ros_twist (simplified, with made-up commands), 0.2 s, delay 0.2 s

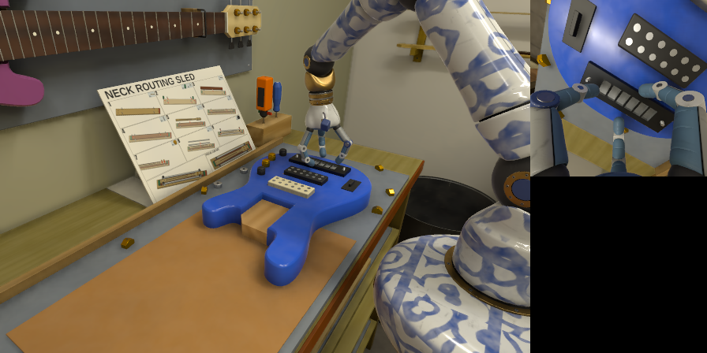R 474 -243 81, -17 0 -99, 99 1 -17, 62, tips 0 -39 141, 34 21 141, -33 20 140. Base. Camera 139 558 459, 49 -75 -45, -83 -56 3

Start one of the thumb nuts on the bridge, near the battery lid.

twist: {linear: {x: 0.000, y: 0.000, z: 0.065}, angular: {x: 0.00, y: 0.00, z: 0.00}}
gripper: {position: 0.061}
thumb: {thumb_x: 0.000, thumb_y: -0.001, thumb_z: 0.006}
index: {index_x: 0.000, index_y: 0.000, index_z: 0.000}
middle: {middle_x: 0.000, middle_y: 0.000, middle_z: 0.000}
cmd_vel: {linear: {x: 0.000, y: 0.000}, angular: {z: 0.00}}
